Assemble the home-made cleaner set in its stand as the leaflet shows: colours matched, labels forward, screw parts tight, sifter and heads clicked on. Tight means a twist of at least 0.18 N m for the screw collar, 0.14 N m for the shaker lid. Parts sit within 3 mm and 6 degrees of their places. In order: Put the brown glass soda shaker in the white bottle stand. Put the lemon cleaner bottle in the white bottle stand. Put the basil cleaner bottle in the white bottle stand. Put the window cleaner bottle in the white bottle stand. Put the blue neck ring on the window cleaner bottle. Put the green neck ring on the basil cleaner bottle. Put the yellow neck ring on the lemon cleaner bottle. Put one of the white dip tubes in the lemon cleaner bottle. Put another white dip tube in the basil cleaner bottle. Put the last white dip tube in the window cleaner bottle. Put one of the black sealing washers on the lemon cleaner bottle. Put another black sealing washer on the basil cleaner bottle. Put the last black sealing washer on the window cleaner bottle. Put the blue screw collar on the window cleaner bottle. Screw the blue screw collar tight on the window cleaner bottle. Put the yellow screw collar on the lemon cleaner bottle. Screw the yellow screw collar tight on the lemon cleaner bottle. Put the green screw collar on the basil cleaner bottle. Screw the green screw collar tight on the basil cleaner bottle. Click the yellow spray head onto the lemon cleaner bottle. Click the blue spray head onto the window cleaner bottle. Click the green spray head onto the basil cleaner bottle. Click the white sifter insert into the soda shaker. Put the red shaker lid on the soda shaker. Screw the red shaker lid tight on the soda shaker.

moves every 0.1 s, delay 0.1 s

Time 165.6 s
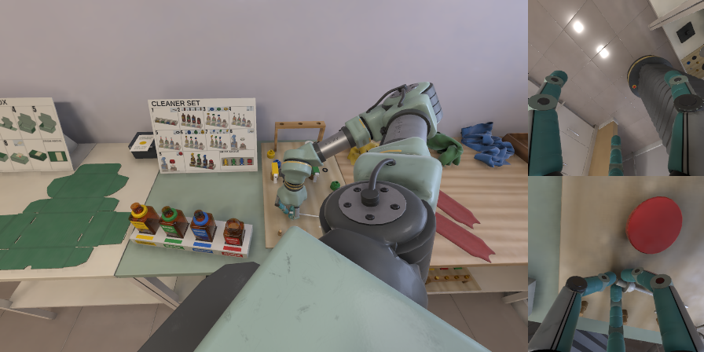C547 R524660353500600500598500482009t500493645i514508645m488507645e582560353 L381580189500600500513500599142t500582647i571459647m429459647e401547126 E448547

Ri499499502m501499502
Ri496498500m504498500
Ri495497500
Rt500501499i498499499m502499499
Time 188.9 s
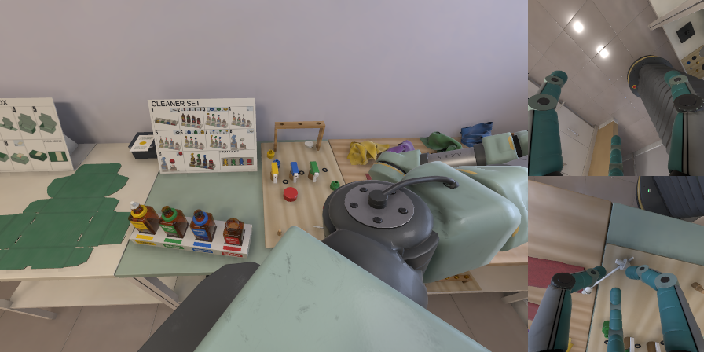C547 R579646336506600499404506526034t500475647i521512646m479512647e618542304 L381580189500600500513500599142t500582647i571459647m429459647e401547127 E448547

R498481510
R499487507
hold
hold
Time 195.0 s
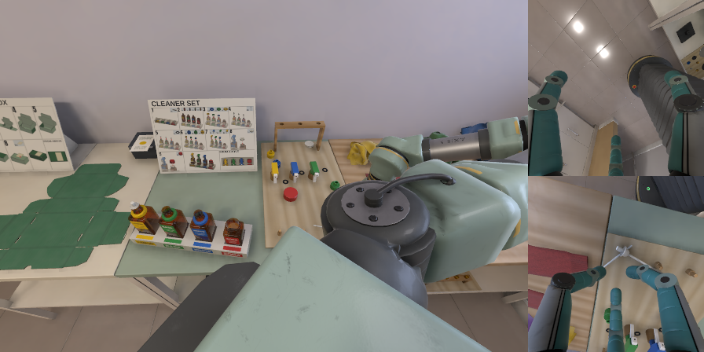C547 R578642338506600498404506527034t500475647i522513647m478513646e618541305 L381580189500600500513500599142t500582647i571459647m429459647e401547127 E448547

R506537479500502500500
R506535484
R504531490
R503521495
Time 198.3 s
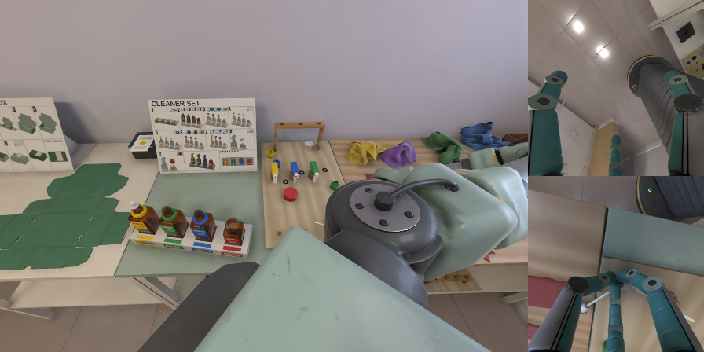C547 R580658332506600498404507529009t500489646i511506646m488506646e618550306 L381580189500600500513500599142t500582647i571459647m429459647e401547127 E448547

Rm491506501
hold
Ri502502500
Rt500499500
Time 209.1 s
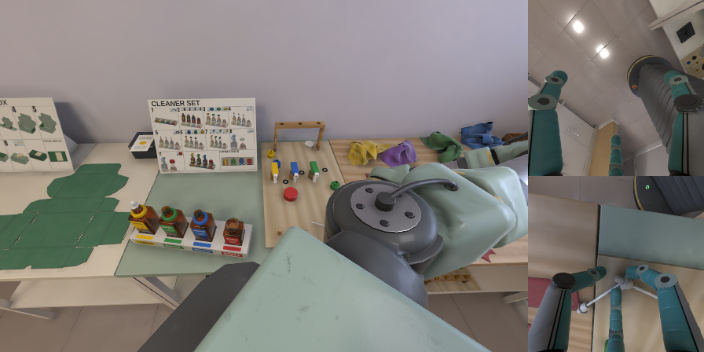C547 R579657332506600498406507534034t500475647i521512646m478513646e618549306 L381580189500600500513500599142t500582647i571459647m429459647e401547127 E448547

R497463513
R497465516
R497469516
R498477513
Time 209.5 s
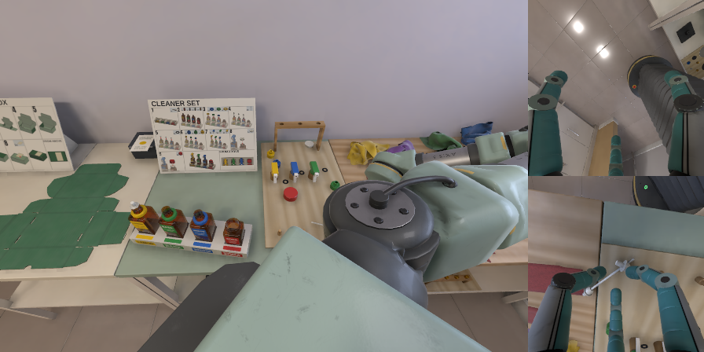C547 R578646336507600498406507534034t500475647i522512646m478513646e618542306 L381580189500600500513500599142t500582647i571459647m429459647e401547127 E448547

R498483510
R500489505
hold
hold
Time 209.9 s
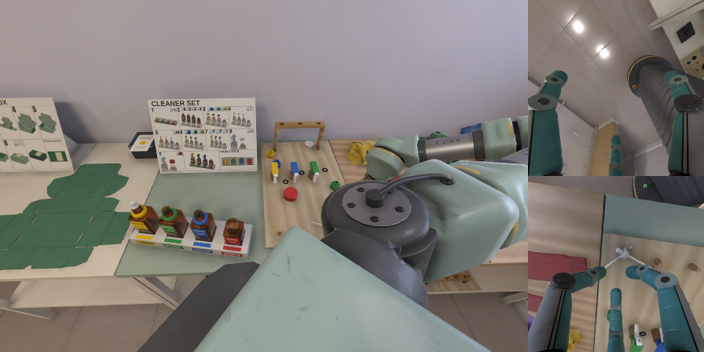C547 R577641340507600498406507534034t500475647i522512646m478513646e617540306 L381580189500600500513500599142t500582647i571459647m429459647e401547127 E448547

hold
hold
R502511493
R503523485
R504534479
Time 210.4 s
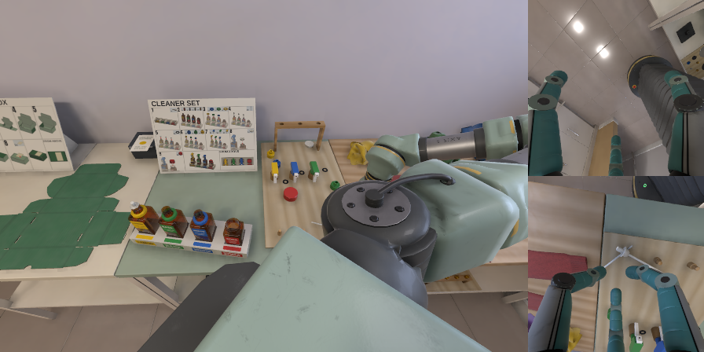C547 R577642339507600498406507534034t500475647i522512646m478513646e618541306 L381580189500600500513500599142t500582647i571459647m429459647e401547127 E448547

R504537479
R504536484
R504532490
R502522495
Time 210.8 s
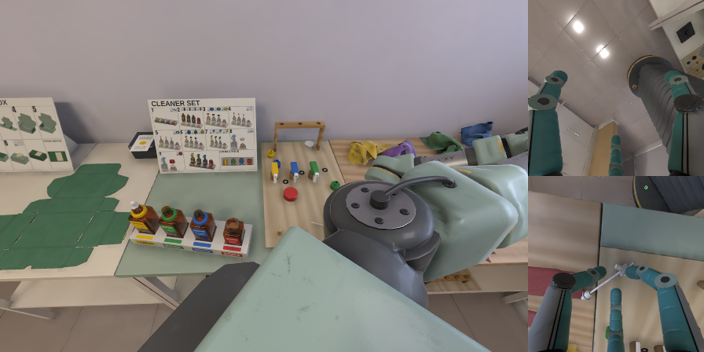C547 R578654333507600498406507534034t500475647i522512646m478513646e618548307 L381580189500600500513500599142t500582647i571459647m429459647e401547127 E448547

hold
hold
hold
hold
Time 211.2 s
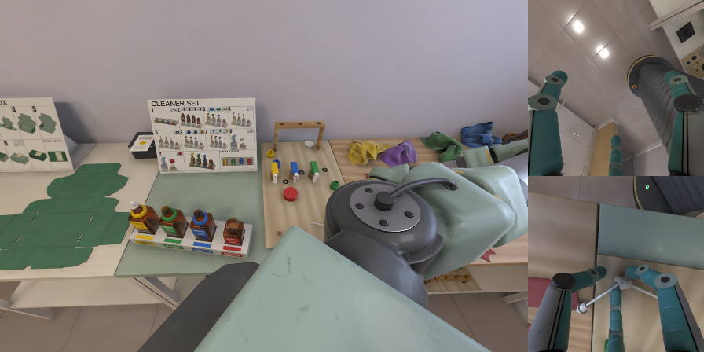C547 R579658332507600498406507534034t500475647i522512646m478513646e618550308 L381580189500600500513500599142t500582647i571459647m429459647e401547127 E448547

Rt500506500i496498500m504498500
R501499500
Rt500506500i496498500
Rt500506500i496498500m504498500
Rt500505500i496498500m504498500
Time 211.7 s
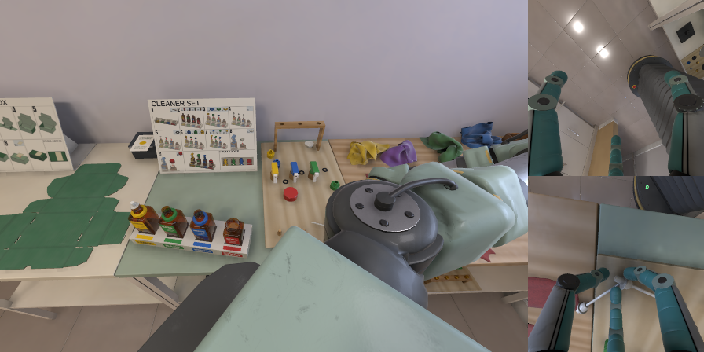C547 R579658332507600498406507534025t500481647i518510647m482511646e618550308 L381580189500600500513500599142t500582647i571459647m429459647e401547127 E448547

Rt500506500i496498500m504498500
Rt500506500i496497500m504497500
Ri496497500m504497500
Ri496497500m504497500
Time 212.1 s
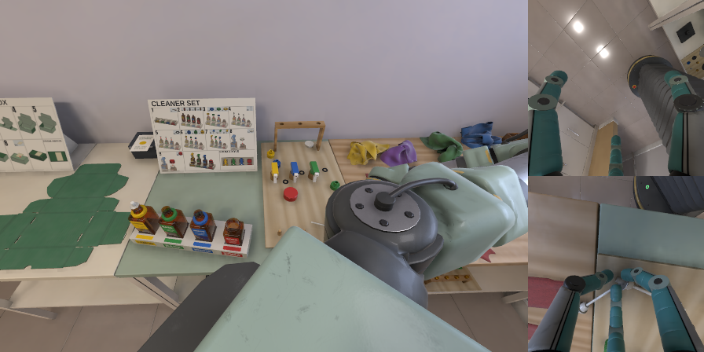C547 R579658332507600498406507534013t500489647i513508647m486508646e618550308 L381580189500600500513500599142t500582647i571459647m429459647e401547127 E448547

Ri495498500m504498500
Rt500501500i499500500m501500500
Rt500505498i495498497m504498497
Rt500500499i498499500m503498500
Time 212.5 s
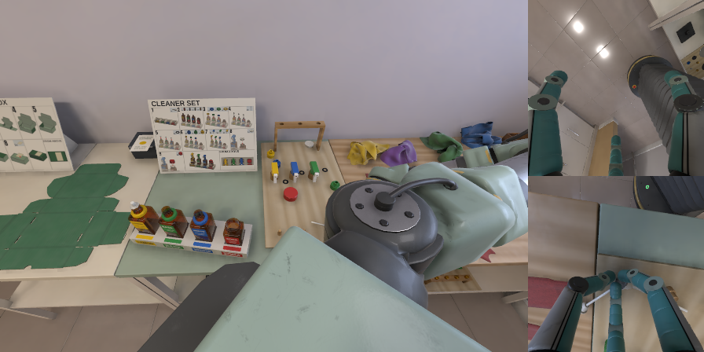C547 R579658332507600498406507534007t500491647i511506647m489506647e618550308 L381580189500600500513500599142t500582647i571459647m429459647e401547127 E448547

Rt500499500i497499500m504498500
Rt500501500i497499499m502499499
Rt500499501i499500500m501500500
Rm501500500
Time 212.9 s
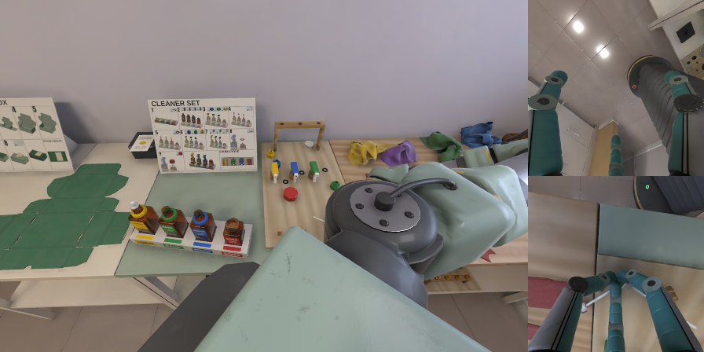C547 R579658332507600498406507534003t500492646i508505647m491505646e618550308 L381580189500600500513500599142t500582647i571459647m429459647e401547127 E448547

hold
Rm501500500
hold
Rt500491500i508505500m492505500
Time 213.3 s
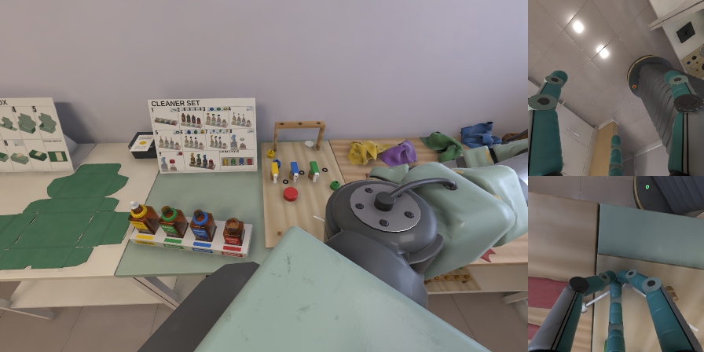C547 R579658332507600498406507534004t500491647i509505647m491505647e618550308 L381580189500600500513500599142t500582647i571459647m429459647e401547127 E448547

Rt500484500i516509499m484510499
Ri514508500m486508500
Ri508504500m492504500
Ri502501500
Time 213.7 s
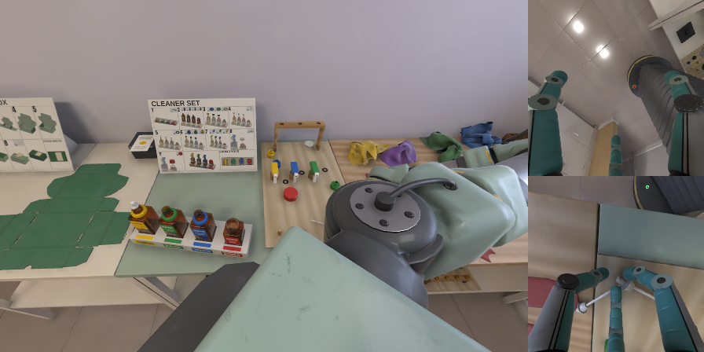C547 R579658332507600498406507534033t500476647i521512647m479512646e618550308 L381580189500600500513500599142t500582647i571459647m429459647e401547127 E448547

hold
R500492501m501500500
R499480503
R498469507
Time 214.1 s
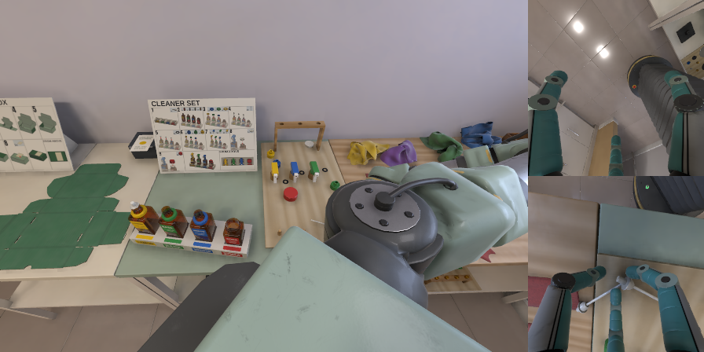C547 R578656333507600498406507534035t500475647i522512646m478513646e618549307 L381580189500600500513500599142t500582647i571459647m429459647e401547127 E448547

R497463512
R497464515
R497469516
R498476514
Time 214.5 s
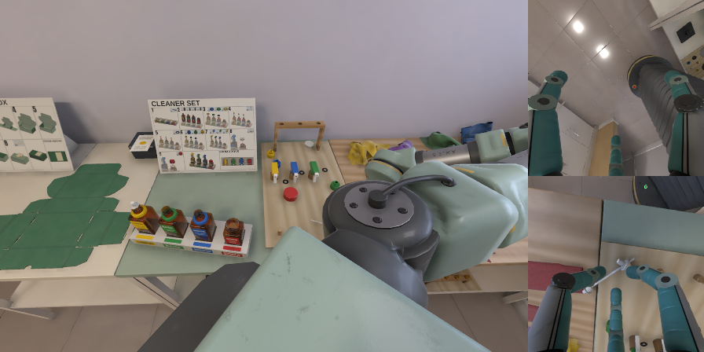C547 R577645337507600498406507534034t500475647i522512646m479513646e617542306 L381580189500600500513500599142t500582647i571459647m429459647e401547127 E448547

R499482510
R500488506
hold
hold
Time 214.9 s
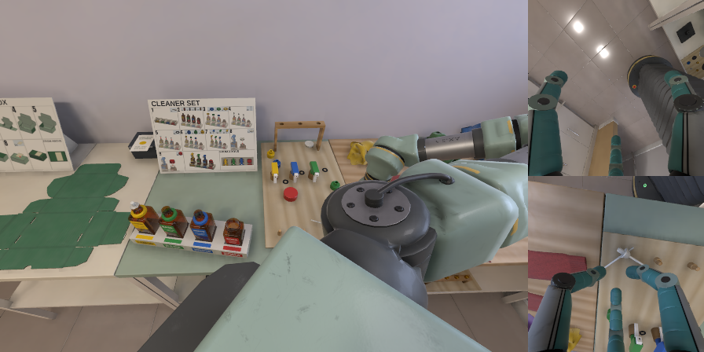C547 R577641340507600498406507534034t500475647i522512646m479513646e617540306 L381580189500600500513500599142t500582647i571459647m429459647e401547127 E448547

R501499500
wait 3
R502508494501501503500
R503518489502502505500
R505527483503503508500
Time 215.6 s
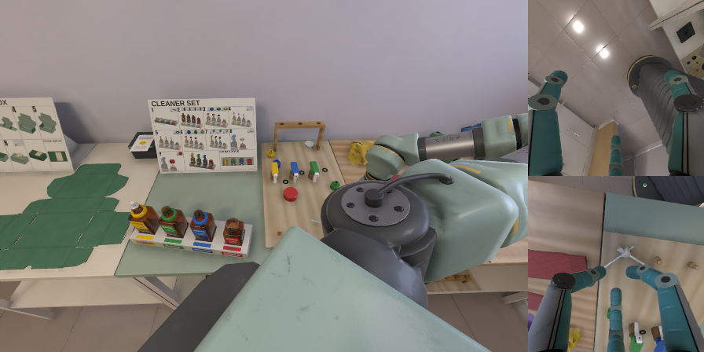C547 R577642339505600498406506534034t500475647i522512646m479513646e618541305 L381580189500600500513500599142t500582647i571459647m429459647e401547127 E448547

R505531481503503509500
R504531483503503508500
R503530487502503506500
R501527493502502504500
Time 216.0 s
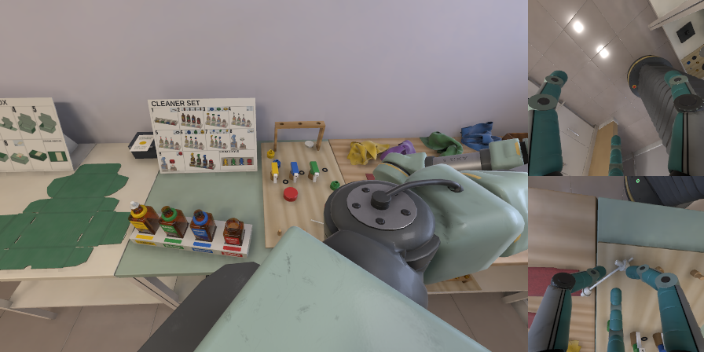C547 R578652334497600501407496537034t500475647i522512646m479513646e620548298 L381580189500600500513500599142t500582647i571459647m429459647e401547127 E448547

R500524496
R500516499
hold
hold
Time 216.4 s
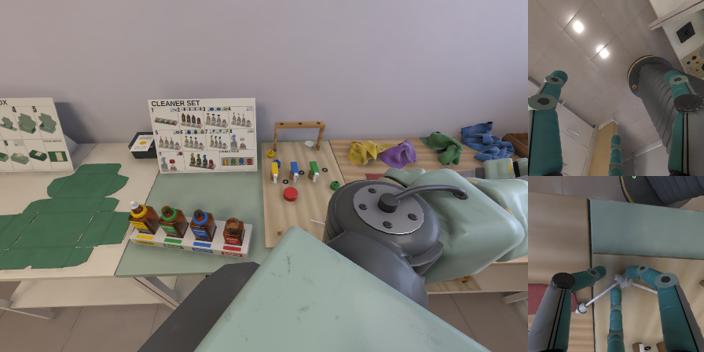C547 R578659333494600503408493539034t500475647i522512646m479513646e621553298 L381580189500600500513500599142t500582647i571459647m429459647e401547127 E448547

hold
Rt500505500i497498500m503498500
Rt500506500i496498500m504498500
Rt500506500i496498500m504498500
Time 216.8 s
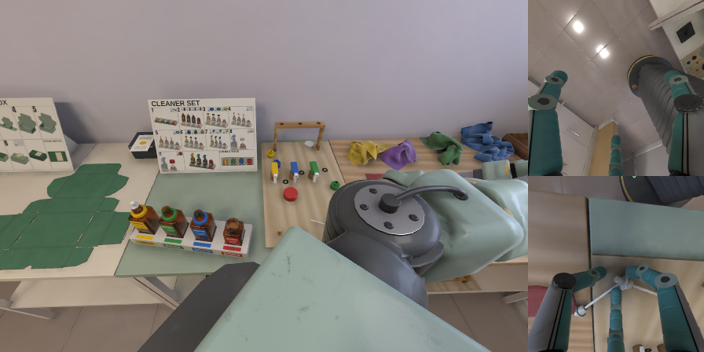C547 R578660333494600503408493539029t500479647i520511646m481511646e621553298 L381580189500600500513500599142t500582647i571459647m429459647e401547127 E448547

Rt500506500i496498500m504498500
Rt500506500i496498500m504498500
Rt500506500i500501500m499500500
Rt500506500i502501500m498501500
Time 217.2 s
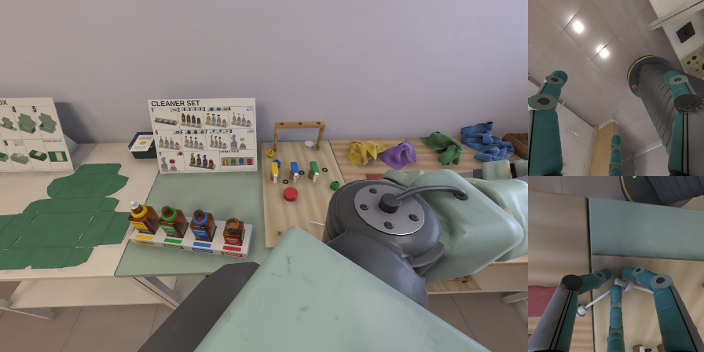C547 R578660333494600503408493539019t500486647i516510647m484509647e621553298 L381580189500600500513500599142t500582647i571459647m429459647e401547127 E448547

Rt500502499i498498499m502498499
Rt500504497i492495497m508495497
Rt500502500i496498500m504498500
Ri497499501m503499501
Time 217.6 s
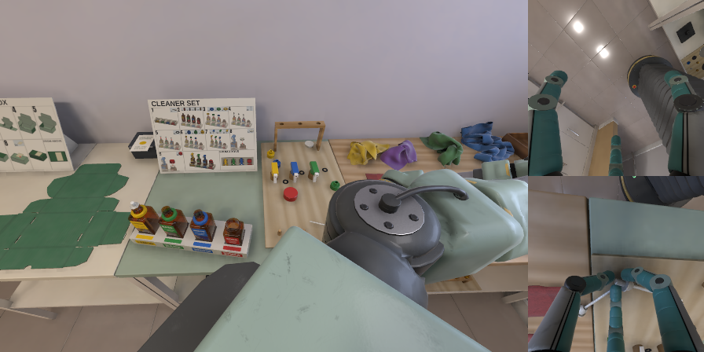C547 R578659333494600503408493539010t500490645i513507645m488507645e621553298 L381580189500600500513500599142t500582647i571459647m429459647e401547127 E448547

Ri498499502m501499502
Ri497498500m503498500
Ri495497500m504497500
Rt500503498i496498497m504498497
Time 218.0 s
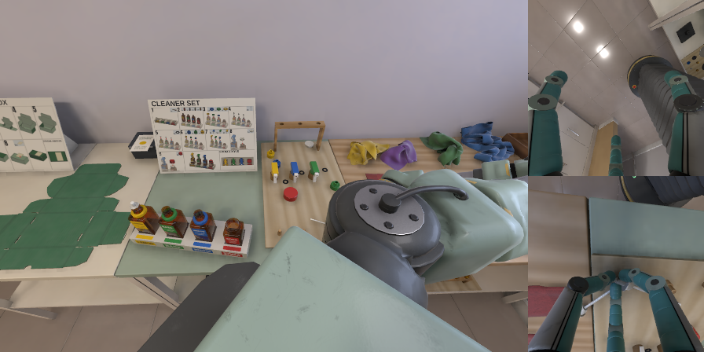C547 R578659333494600503408493539008t500491647i512506647m488506647e621553298 L381580189500600500513500599142t500582647i571459647m429459647e401547127 E448547

Rt500507496i492496495m508496495
Rt500499500i496499499m504499499
Rt500500501i496499499m504499499
Rt500503499i492496497m508497497
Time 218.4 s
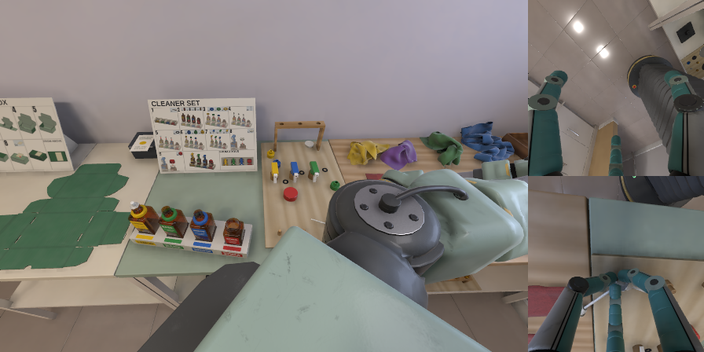C547 R578660333494600503408493539006t500491646i511505647m489505647e621553298 L381580189500600500513500599142t500582647i571459647m429459647e401547127 E448547

Rt500506497i490495495m509496495
hold
Rt500504498i491497496
R499491499499498500500i491497495
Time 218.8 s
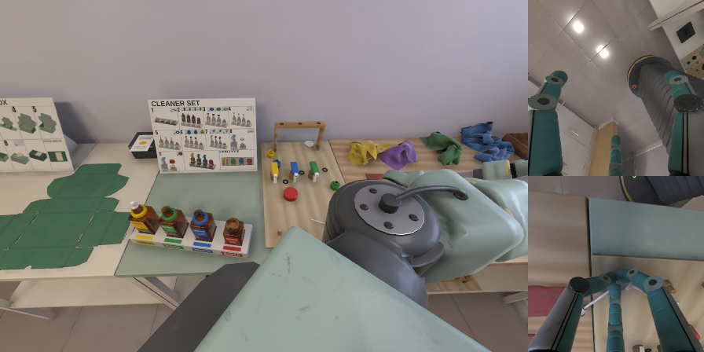C547 R578659333494600503408493539004t500493645i511505647m489504646e621553298 L381580189500600500513500599142t500582647i571459647m429459647e401547127 E448547

R497477499499496501500
R485463500497485503500
R466457500495468507500
R447457501494451511500e483467542
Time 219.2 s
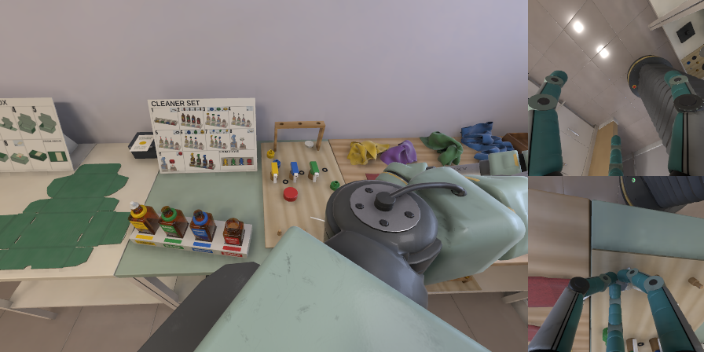C547 R574651333491600499404492526004t500493646i510505646m489504646e619545300 L381580189500600500513500599142t500582647i571459647m429459647e400547127 E448547

R434461502493441515500e480478550
R428464503495437518500e479491550
R426465502496436521500e478500549
R427465502499436525500e477508546
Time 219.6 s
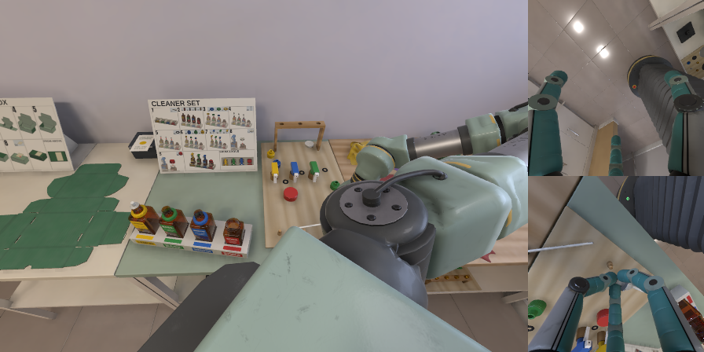C547 R552639333480597483410475463004t500493646i510505646m489504646e613540316 L381580189500600500513500599142t500582647i571459647m429459647e401547127 E448547

R427465501500437528500e478514544
R427465501502438531500e477520543
R427465501504440533500e473525544
R427465502506441536500m510498496
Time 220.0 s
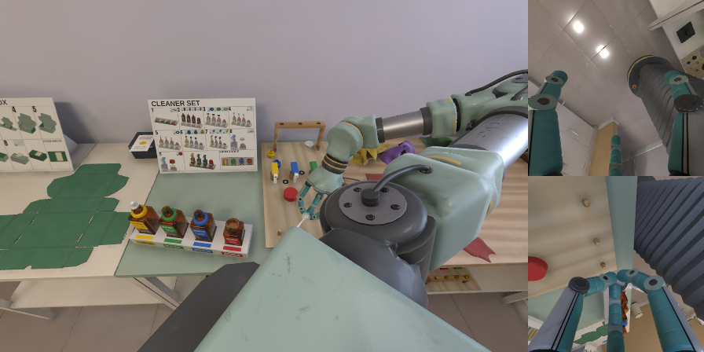C547 R528628333469589466464455418004t500493646i510505646m489504646e606545330 L381580189500600500513500599142t500582647i571459647m429459647e401547127 E448547

R427465502508443539500
R426464502510446542500
R426464502512448544500
R427465502513451546500
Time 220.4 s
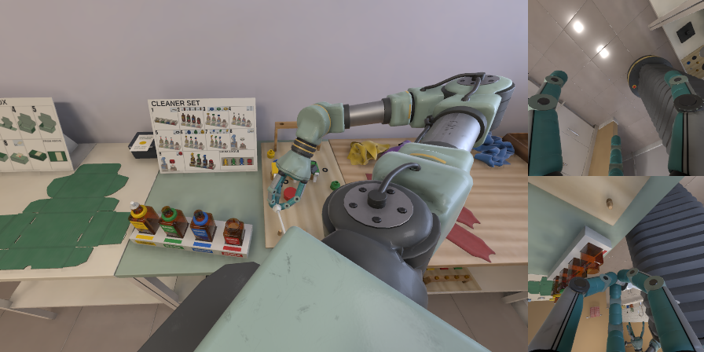C547 R504616333458576450537464414004t500493646i511505646m490505647e594552344 L381580189500600500513500599142t500582647i571459647m429459647e401547126 E448547

R427465501515453548500
R427466501516456550500
R427465501517459553500
R427465502518462555500
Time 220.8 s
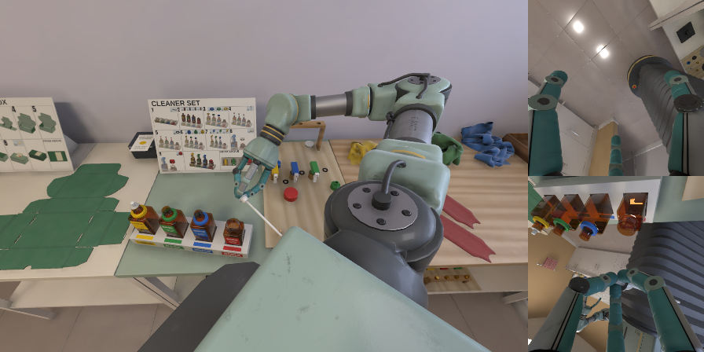C547 R481605334450560438582510444004t500493646i511505646m490505647e578557356 L381580189500600500513500599142t500582647i571459647m429459647e401547126 E448547

R427465501519465556500i490498495m510497495
R427466501521469557500e439514524
R428467501521472558500
R432469501521476556500i490498496
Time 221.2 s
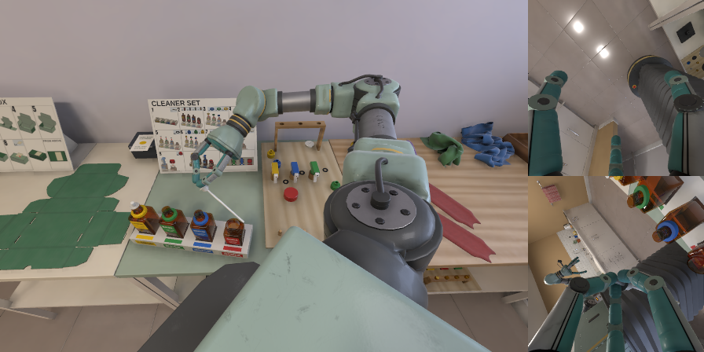C547 R457594334444541428572567482004t500493645i510505646m490505647e559562364 L382580188500600500513500599142t500582647i571459647m429459647e401547126 E448547

R438471500519481552500
R446476500517486546500
R455482500514490539500i490497495
R467491500511493530500
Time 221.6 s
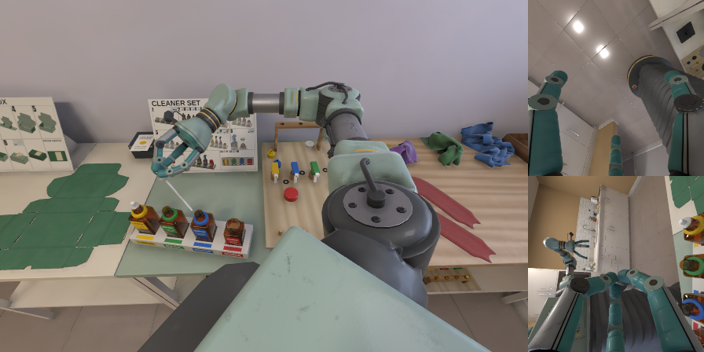C547 R438586334441524423528596508004t500493645i511505647m490505647e543569366 L382580188500600500513500599142t500582647i571459647m429459647e402547126 E448547

R481500500507496519500t500503498
R492505500
R498505500
hold
